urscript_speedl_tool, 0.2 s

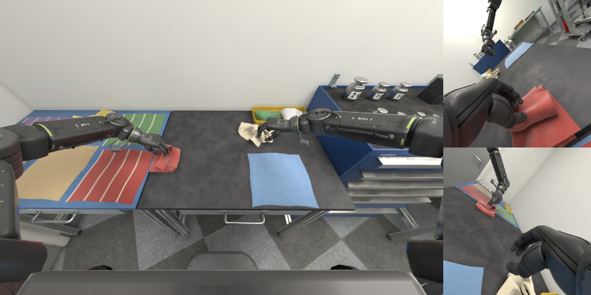R 175 446 428, -34 93 15, -84 -37 40, 20, tips 13 23 105, 20 56 106, 5 55 105, -8 34 55, -18 33 50. L -267 519 394, 16 99 1, -99 16 -2, 15, tips 13 -27 104, 19 -56 106, 6 -54 105, -8 -34 53, -18 -33 48. Base. Head 0 50. Camera 1377, 0 77 64, 100 0 0

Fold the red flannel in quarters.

speedl(in_tool([0.000, 0.000, 0.000, 0.00, 0.00, 0.00]), a=5) # right
rq_move(192) # right
set_thumb([0.000, 0.000, 0.000]) # right
set_index([0.000, 0.000, 0.000]) # right
set_middle([0.000, 0.000, 0.000]) # right
set_ring([0.000, 0.000, 0.000]) # right
set_little([0.000, 0.000, 0.000]) # right
speedl(in_tool([0.024, -0.037, -0.079, -0.01, -0.06, -0.35]), a=5) # left
rq_move(200) # left
set_thumb([-0.001, 0.020, 0.000]) # left
set_index([0.000, 0.000, 0.000]) # left
set_middle([0.000, -0.006, 0.000]) # left
set_ring([0.000, 0.000, 0.008]) # left
set_little([0.000, 0.000, 0.000]) # left
set_base([0.000, 0.000, 0.00])
set_head([0.00, 0.00])
